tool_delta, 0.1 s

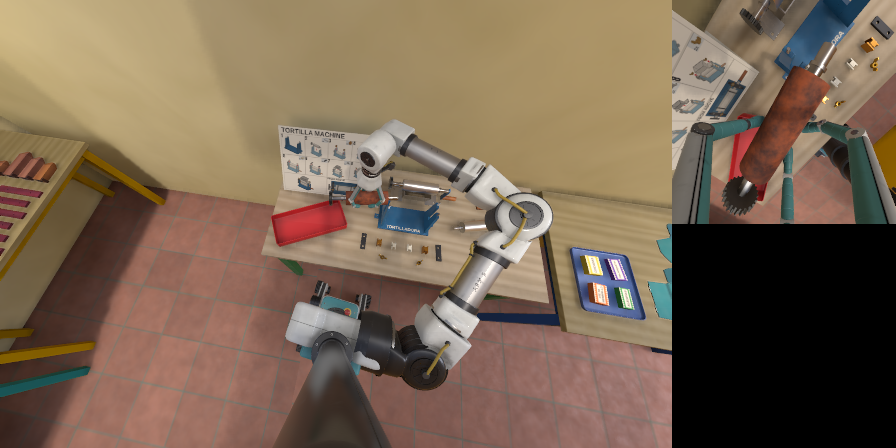R 105 773 392, 1 100 0, -1 0 -100, 50, tips 0 -38 199, 21 19 197, -20 20 198. Base. Camera 1018, 0 93 36, 100 0 0

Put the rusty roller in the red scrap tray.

R423505508500499494485t500520496i490487496m511486496 B500500500
